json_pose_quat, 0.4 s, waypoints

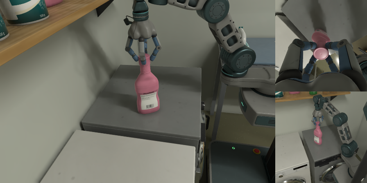R 613 161 1144, 0 0 -100, -99 -15 0, 44, tips 0 -32 156, 31 0 157, 0 31 157, -31 0 157. Camera 411 885 1508, 27 -77 -58, -96 -26 -10
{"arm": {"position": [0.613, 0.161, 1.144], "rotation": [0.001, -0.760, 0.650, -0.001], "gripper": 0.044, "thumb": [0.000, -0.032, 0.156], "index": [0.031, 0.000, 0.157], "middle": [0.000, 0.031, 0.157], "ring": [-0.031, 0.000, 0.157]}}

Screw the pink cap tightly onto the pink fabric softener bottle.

{"arm": {"position": [0.613, 0.161, 1.135], "gripper": 0.030, "thumb": [0.000, -0.021, 0.152], "index": [0.012, 0.000, 0.150], "middle": [0.000, 0.013, 0.150], "ring": [-0.013, 0.000, 0.150]}}
